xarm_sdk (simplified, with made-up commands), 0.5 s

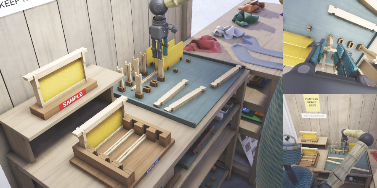R 793 -338 1022, -1 0 -100, -1 100 0, 36. Base. Camera 83 707 1614, 53 -65 -55, -80 -60 -5
arm.set_servo_cartesian([793.2, -338.4, 1022.2, 179.8, -0.6, -179.5])
arm.set_gripper_position(271)
base.move(0.0, 0.0, 0.0)

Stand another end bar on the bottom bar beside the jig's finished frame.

arm.set_servo_cartesian([792.9, -338.2, 985.7, 179.8, -0.5, -179.4])
base.move(-0.1, 0.0, 0.0)
